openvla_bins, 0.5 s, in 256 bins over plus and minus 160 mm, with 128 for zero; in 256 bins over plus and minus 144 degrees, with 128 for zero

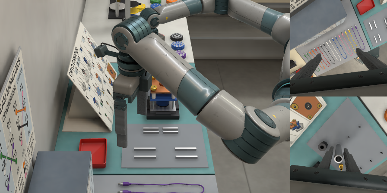R 19 -108 2113, -1 82 58, 79 -35 50, 37. L -32 73 1223, -1 82 58, 34 -54 77, 128. Base. Camera 1979, 1 -82 -58

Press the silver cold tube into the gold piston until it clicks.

128 140 136 128 128 128 75 128 128 128 128 128 128 255 128 128 128
